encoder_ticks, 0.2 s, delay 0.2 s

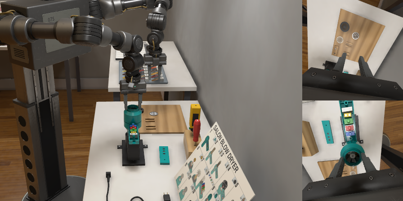R joints 97 -11 -114 82 -66 11 50, 480 57 217, -1 0 -100, -71 -70 1, 51. L joints 107 52 -120 128 -71 -2 115, 405 343 251, -1 0 -100, 74 67 0, 38. Torso joints 851. Base. Camera 1304 -1054 900, -50 76 -43, 83 56 2
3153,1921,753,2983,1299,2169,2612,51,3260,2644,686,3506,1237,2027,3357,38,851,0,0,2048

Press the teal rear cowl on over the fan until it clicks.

3148,1920,749,2979,1301,2167,2609,41,3260,2643,686,3504,1237,2028,3356,38,851,0,0,2048
